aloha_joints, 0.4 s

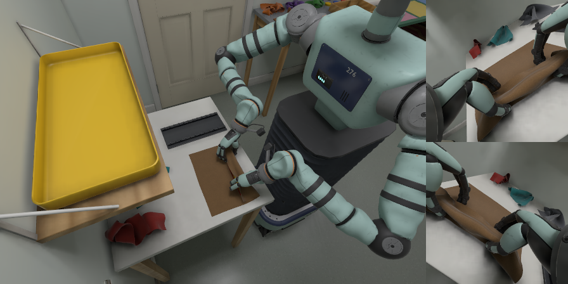R joints 54 41 -72 120 42 -88 124, 425 -32 17, 0 29 -96, 100 0 0, 20, tips 13 22 104, 18 55 105, 4 56 105. L joints 37 42 -53 122 41 -86 104, 434 78 17, 0 -29 -96, -100 0 0, 42, tips 13 -12 104, 18 -66 105, 3 -66 105. Torso joints 227. Base. Camera 676 338 709, -26 -54 -80, -92 40 3
[0.638, 0.732, -0.925, 2.122, 0.718, -1.505, 1.821, 0.52, 0.013, -0.012, 0.104, 0.018, -0.066, 0.105, 0.003, -0.066, 0.105, 0.935, 0.717, -1.256, 2.091, 0.733, -1.530, 2.159, 0.25, 0.013, 0.022, 0.104, 0.018, 0.055, 0.105, 0.004, 0.056, 0.105, 0.227, 0.000, 0.000, 0.000]

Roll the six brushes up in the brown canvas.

[0.644, 0.729, -0.923, 2.109, 0.721, -1.498, 1.814, 0.67, 0.013, -0.005, 0.104, 0.018, -0.073, 0.105, 0.003, -0.074, 0.105, 0.935, 0.716, -1.256, 2.091, 0.733, -1.529, 2.158, 0.24, 0.013, 0.023, 0.104, 0.018, 0.055, 0.105, 0.004, 0.056, 0.105, 0.227, 0.000, 0.000, 0.000]
